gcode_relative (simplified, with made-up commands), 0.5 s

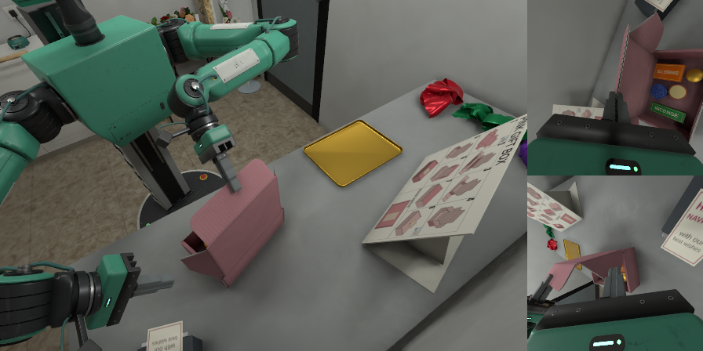R 654 -284 206, 22 64 -74, -2 -75 -66, 0. L 644 -66 265, 70 -24 -67, -69 0 -72, 2. Base. Camera 933 -253 695, -46 44 -77, 77 63 -9

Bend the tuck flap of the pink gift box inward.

T1 G91 G1 X0.0 Y0.0 Z0.0 A0.0 B0.0 C0.0 S0.5
T2 G91 G1 X-14.7 Y0.0 Z-30.9 A-0.4 B-28.0 C-0.4 S0.0
